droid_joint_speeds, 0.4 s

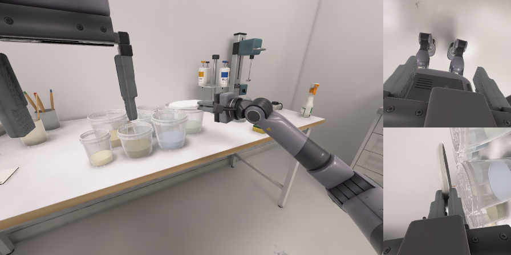R joints 49 58 -23 105 -122 41 -75, 603 -327 187, 94 32 -9, -9 -2 -100, 9. L joints 152 0 -112 66 -26 102 -120, 342 -5 274, 0 0 -100, 0 -100 0, 94. Torso joints 216. Camera 141 -43 326, 82 -42 -39, -46 -89 0

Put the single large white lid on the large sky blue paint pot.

[0.25, -0.57, -0.26, -0.07, -0.74, 0.37, 0.37, 1.00, 0.00, 0.00, 0.00, 0.00, 0.00, 0.00, 0.00, 0.00, 0.000]
